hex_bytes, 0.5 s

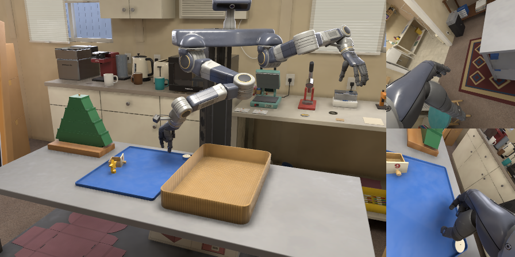R -120 560 1412, -1 100 0, -54 0 84, 29, tips 15 16 125, 15 77 126, 6 43 75, -10 40 66, -22 39 60. L 736 293 1588, 0 100 0, -32 0 95, 96, tips 15 12 123, 21 -106 124, 4 -106 125, -13 -107 122, -28 -104 102. Base. Camera 629, 0 32 95, 100 0 0

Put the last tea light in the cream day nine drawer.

42D6848037F980C51FB318008008008008008008008008008008008008008008007FC801802800800800000800800800800800800800800800800800800800800800800800800
